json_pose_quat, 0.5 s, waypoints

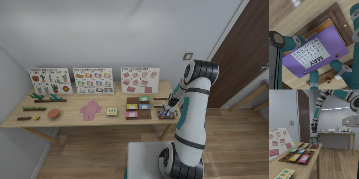R 493 -145 44, 0 -1 -100, 100 -1 0, 61, tips 0 -39 147, 90 -29 145, 22 31 146, -22 31 146, -89 -29 145. Base. Camera 21 184 936, 66 -2 -75, -3 -100 0
{"arm": {"position": [0.493, -0.145, 0.044], "rotation": [0.002, 0.710, 0.704, -0.003], "gripper": 0.061, "thumb": [0.000, -0.039, 0.147], "index": [0.090, -0.029, 0.145], "middle": [0.022, 0.031, 0.146], "ring": [-0.022, 0.031, 0.146], "little": [-0.089, -0.029, 0.145]}, "base": [0.000, 0.000, 0.000]}

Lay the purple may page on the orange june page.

{"arm": {"position": [0.493, -0.145, 0.042], "rotation": [0.001, 0.711, 0.703, 0.000], "gripper": 0.046, "thumb": [0.000, -0.030, 0.144], "index": [0.089, -0.029, 0.145], "middle": [0.021, 0.025, 0.144], "ring": [-0.020, 0.024, 0.144], "little": [-0.090, -0.029, 0.145]}}
